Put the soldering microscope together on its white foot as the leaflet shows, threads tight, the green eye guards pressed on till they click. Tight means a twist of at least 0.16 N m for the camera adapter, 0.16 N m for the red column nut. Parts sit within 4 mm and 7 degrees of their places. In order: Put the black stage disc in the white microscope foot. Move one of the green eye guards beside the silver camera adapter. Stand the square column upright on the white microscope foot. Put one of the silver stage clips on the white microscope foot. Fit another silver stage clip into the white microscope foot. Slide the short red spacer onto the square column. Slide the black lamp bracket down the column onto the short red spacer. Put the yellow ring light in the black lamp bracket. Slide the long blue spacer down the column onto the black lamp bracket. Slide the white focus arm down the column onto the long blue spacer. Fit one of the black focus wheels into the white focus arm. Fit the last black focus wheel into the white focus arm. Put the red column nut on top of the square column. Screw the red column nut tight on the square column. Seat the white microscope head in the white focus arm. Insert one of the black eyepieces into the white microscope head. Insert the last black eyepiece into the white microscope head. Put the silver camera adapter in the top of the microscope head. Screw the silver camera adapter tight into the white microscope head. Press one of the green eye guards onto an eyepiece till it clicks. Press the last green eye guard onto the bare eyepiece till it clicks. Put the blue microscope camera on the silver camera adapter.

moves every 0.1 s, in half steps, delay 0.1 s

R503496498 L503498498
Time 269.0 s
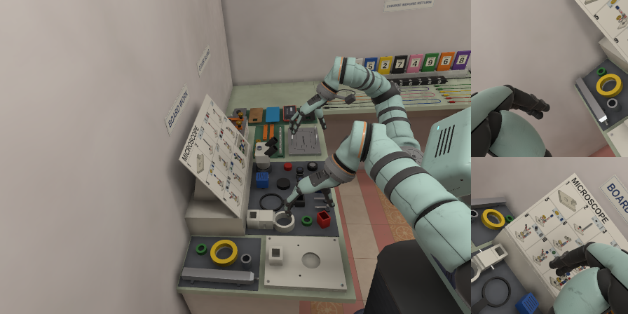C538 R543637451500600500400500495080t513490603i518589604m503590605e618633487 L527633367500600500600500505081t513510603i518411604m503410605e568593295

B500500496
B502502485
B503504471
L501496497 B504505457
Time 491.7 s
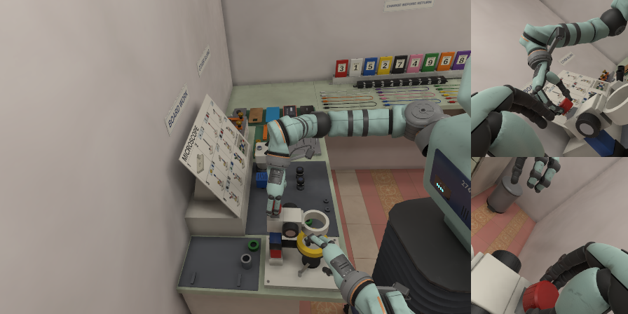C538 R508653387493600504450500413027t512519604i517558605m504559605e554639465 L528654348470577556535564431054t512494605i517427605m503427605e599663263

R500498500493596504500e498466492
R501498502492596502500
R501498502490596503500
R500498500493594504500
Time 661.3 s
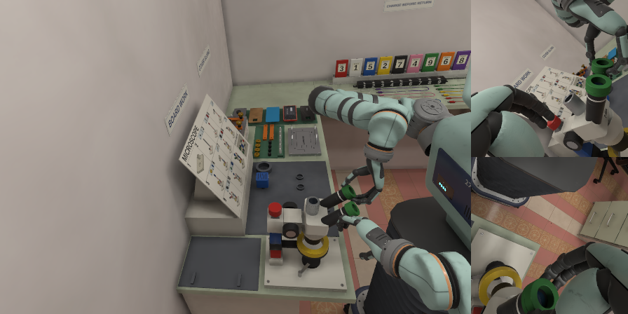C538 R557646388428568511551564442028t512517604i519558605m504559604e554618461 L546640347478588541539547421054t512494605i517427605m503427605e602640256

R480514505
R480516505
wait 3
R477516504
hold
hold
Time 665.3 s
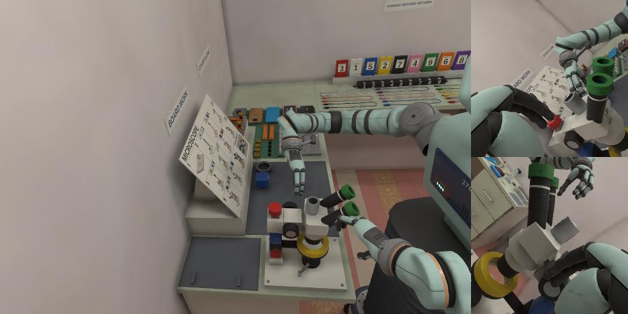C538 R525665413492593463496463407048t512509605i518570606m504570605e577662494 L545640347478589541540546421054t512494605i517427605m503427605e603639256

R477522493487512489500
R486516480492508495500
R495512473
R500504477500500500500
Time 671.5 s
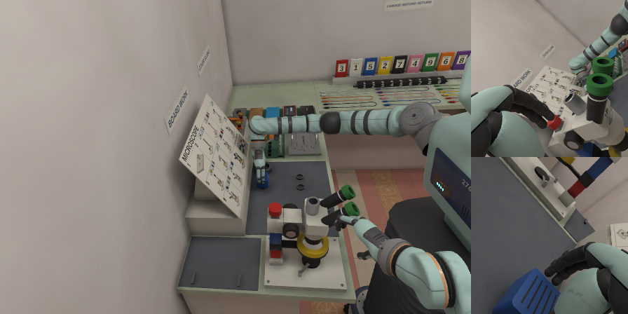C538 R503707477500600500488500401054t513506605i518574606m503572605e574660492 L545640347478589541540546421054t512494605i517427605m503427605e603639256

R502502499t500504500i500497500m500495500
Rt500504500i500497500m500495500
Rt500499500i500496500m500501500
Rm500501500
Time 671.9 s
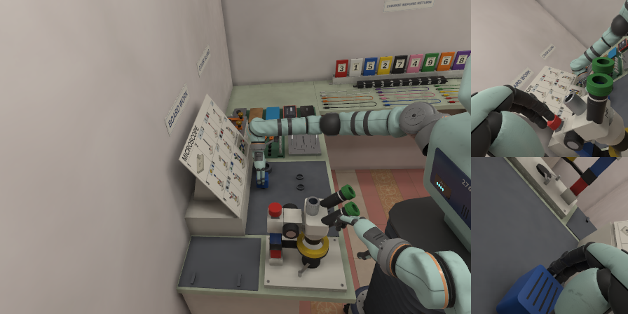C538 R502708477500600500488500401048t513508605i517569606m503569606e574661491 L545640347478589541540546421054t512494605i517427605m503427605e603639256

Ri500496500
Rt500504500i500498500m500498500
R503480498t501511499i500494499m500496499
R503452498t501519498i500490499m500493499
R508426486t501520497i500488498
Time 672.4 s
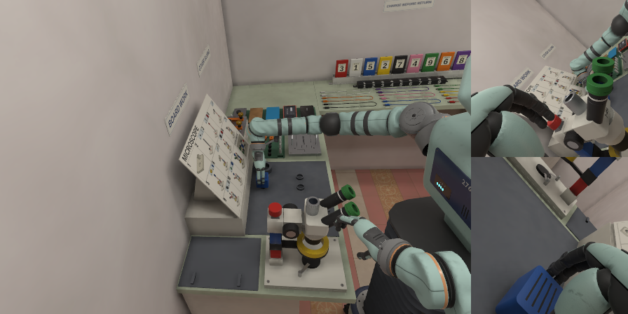C538 R502705477500600500488500401046t513509604i518568606m503568605e575659493 L545640347478589541540546421054t512494605i517427605m503427605e603639256

R515410466t501520497i500486498m500492499
R520406451501500502500t501520497
R522406443m500491498
R522404440
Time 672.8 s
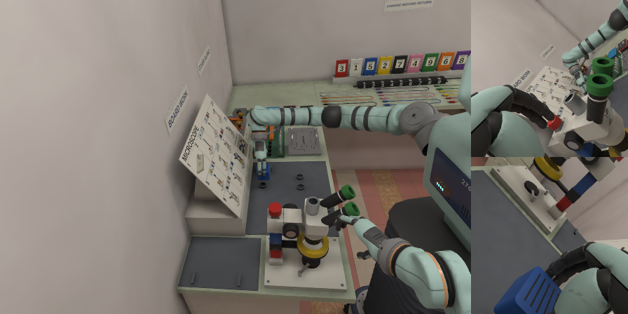C538 R505687469499600501487501401045t513510605i518567605m503567606e577653498 L545640347478589541540546421054t512494605i517427605m503427605e603639256

R521404438498502501500
R521406438
R522406440
R522406440
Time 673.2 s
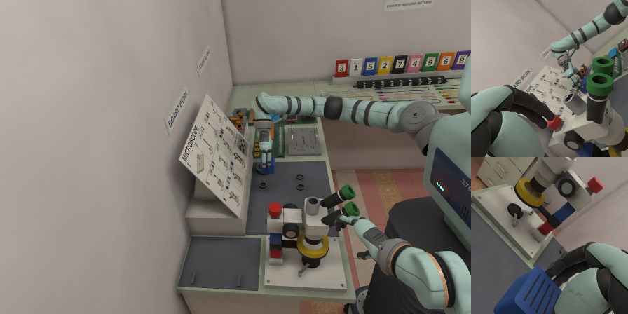C538 R509667456498600501487501401045t513510605i518567606m503567605e576644499 L545640347478589541540546421054t512494605i517427605m503427605e603639256

R522406440
R522406440498500501500
R523410437
R525414432499502503500
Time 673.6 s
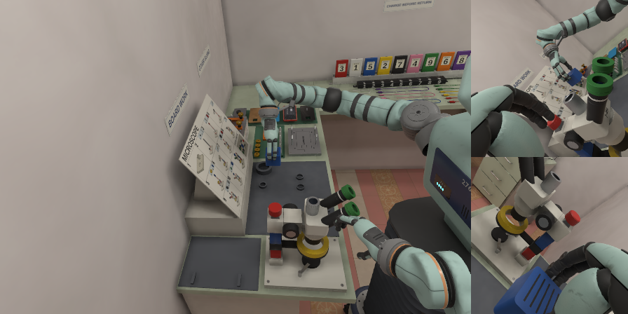C538 R514647442498600501486500401045t513510605i518567606m503567605e572634496 L545640347478589541540546421054t512494605i517427605m503427605e603639256

R527422424
R531436416
R535448410
R536462404
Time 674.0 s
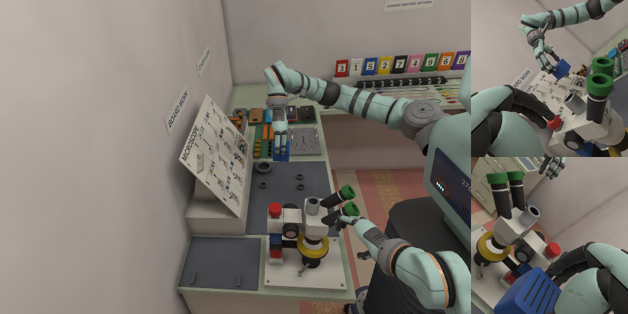C538 R520632425497600501485501401045t513510605i518567606m503567605e566625488 L545640347478589541540546421054t512494605i517427605m503427605e603639256

R536476400
R536486400499500503500
R537492399499502503500e467496441
R536496400
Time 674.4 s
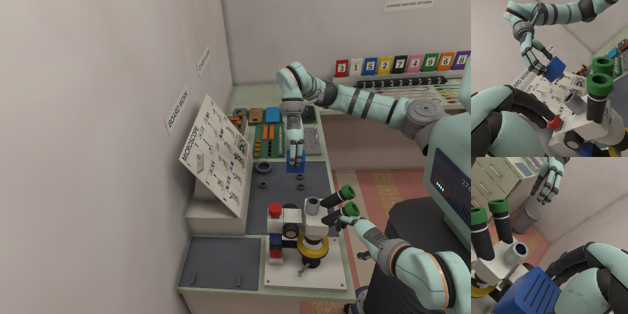C538 R527628403496600501485501401045t513510605i518567606m503567605e560622477 L545640347478589541540546421054t512494605i517427605m503427605e603639256

R533498403
R528506425
R516522460
R507524489
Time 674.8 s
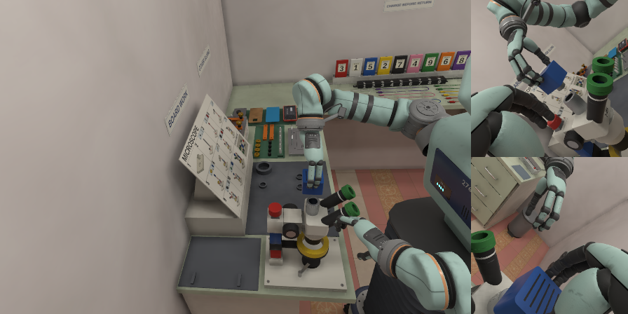C538 R533629384496600502485501401045t513510605i518567605m503567605e555621467 L545640346478589541540546421054t512494605i517427605m503427605e603639256

R503512501498500501500
hold
hold
hold
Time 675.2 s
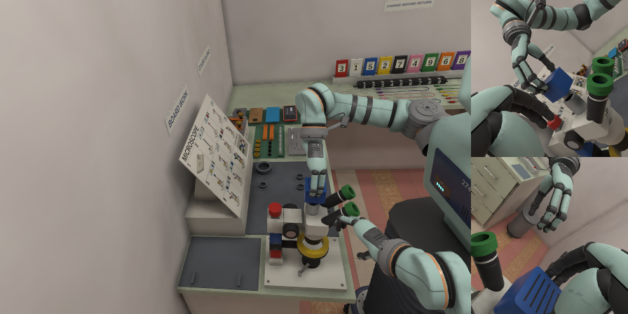C538 R533632383496600501484500401045t513510605i518567606m503567605e555623467 L545640347478589541540546421054t512494605i517427605m503427605e603639256

hold
hold
R501498506
hold
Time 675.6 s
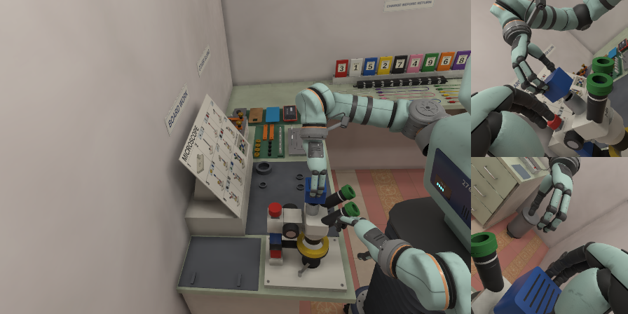C538 R533632383496600501485500401045t513510605i518567605m503567605e555623467 L545640347478589541540546421054t512494605i517427605m503427605e603639256

hold
hold
R504496500501498502500
R503496498
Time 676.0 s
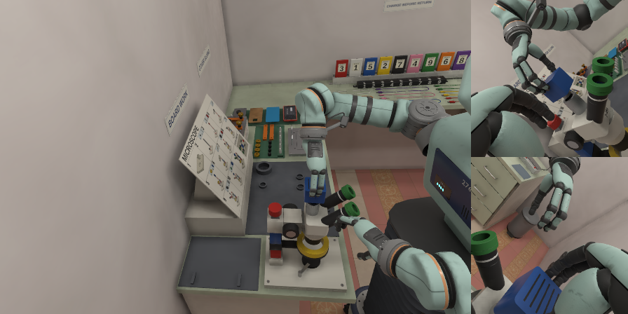C538 R533633383495600501485501401045t513510605i518567605m503567605e555623467 L545640347478589541540546421054t512494605i517427605m503427605e603639256

R502498499
R503502501
R504504502
R502506503
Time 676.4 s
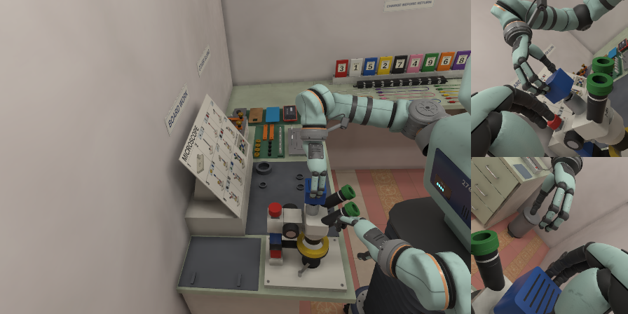C538 R533634383495600501485501401045t513510605i518567606m503567605e555624467 L545640347478589541540546421054t512494605i517427605m503427605e603639256

R502510503
R501512502
R501510502
R502506503
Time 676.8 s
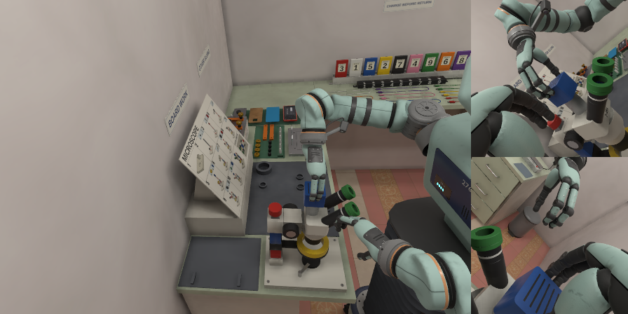C538 R533637383495600501485501401045t513510605i518567606m503567605e555626468 L545640347478589541540546421054t512494605i517427605m503427605e603639256

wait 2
R503498501
hold
Rt500516498i499490499m501494499
Rt500505500i500497500m500498500
R503496501t500499500i500501500m500501500
Rt500499500i500501500m500501500
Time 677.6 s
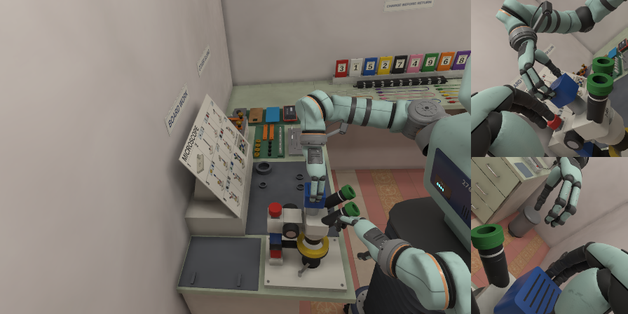C538 R533637383495600501485501401048t513508605i518568606m503568605e555626468 L545640347478589541540546421054t512494605i517427605m503427605e603640256

R502496503t500499500i500502500m500502500
Rt500498500i500503500m500503500
R504492502t500495500i500506500m500506500
R505472501t500495500i500506500m500506500
R514450501t500497500m500505500
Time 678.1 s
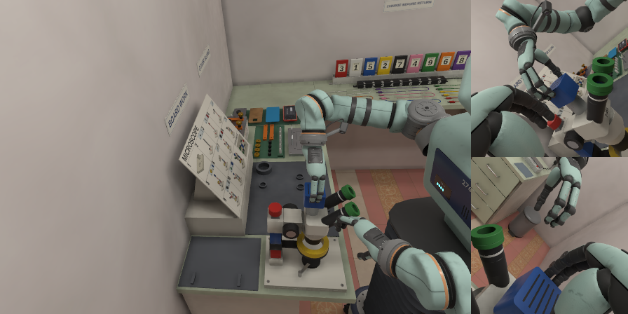C538 R533636383495600501485501401055t513504605i518572606m503572605e555624468 L545640347478589541540546421054t512494605i517427605m503427605e603640256

R539442500
R564442499
R573448498
R572456499
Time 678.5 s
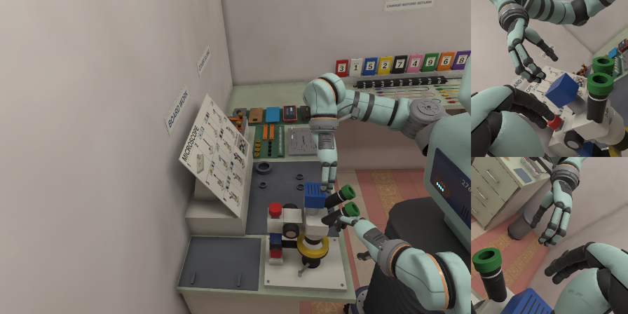C538 R541625383495600501485501401060t513503605i518575606m503576605e557617468 L545640347478589541540546421054t512494605i517427605m503427605e603639256

R557468501
R538476501
R520486502
hold
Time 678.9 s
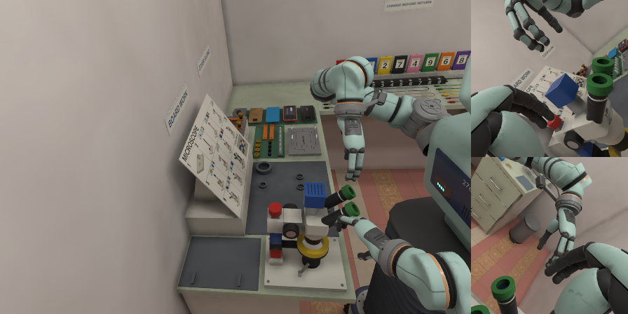C538 R553618382495600501485501401060t513503605i518575606m503576605e559609469 L545640347478589541540546421054t512494605i517427605m503427605e603640256

hold
hold
hold
hold
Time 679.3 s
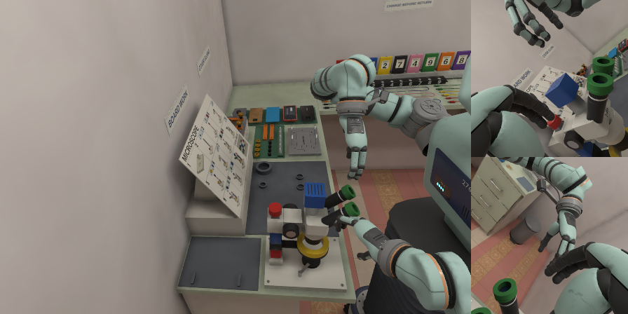C538 R553618383495600501485501401060t513503605i518575606m503576605e559609469 L545640347478589541540546421054t512494605i517427605m503427605e603640256

hold
hold
hold
hold
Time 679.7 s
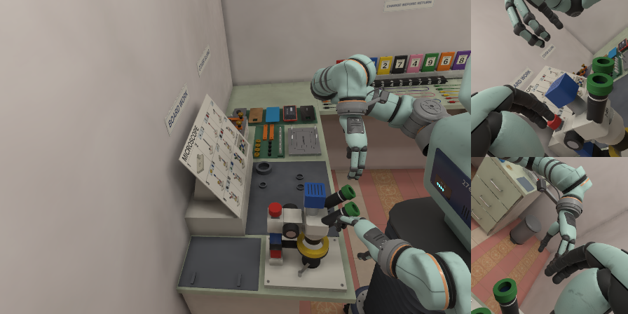C538 R553618383495600501485501401060t513503605i518575606m503576605e559609469 L545640347478589541540546421054t512494605i517427605m503427605e603640256

hold
hold
hold
hold
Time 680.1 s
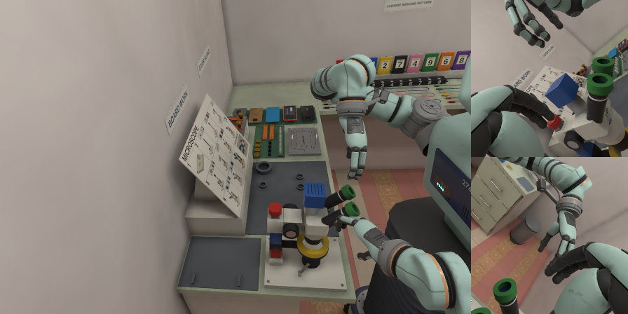C538 R553618383495600501485501401060t513503605i518575606m503576605e559609469 L545640347478589541540546421054t512494605i517427605m503427605e603640256

done
